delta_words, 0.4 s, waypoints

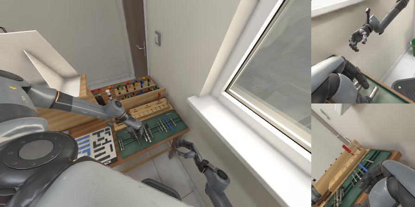R 126 608 209, -95 17 26, 29 16 94, 30, tips 17 23 123, 26 70 125, 6 70 124, -15 70 121. L -115 599 268, 2 94 -35, -100 3 4, 6, tips 17 -31 124, 25 -62 125, 6 -44 75, -13 -40 66. Base. Head 20 48. Camera 666, 0 74 67, 100 0 0

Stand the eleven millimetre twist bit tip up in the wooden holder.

R right 0 open 1t500500500i500500500m500500500r500500500 L left 8 down 5 away 18 tipnear 7 ccw 28 tipleft 2 close 1t500500499i500500500m500500500r500500500 B500500500
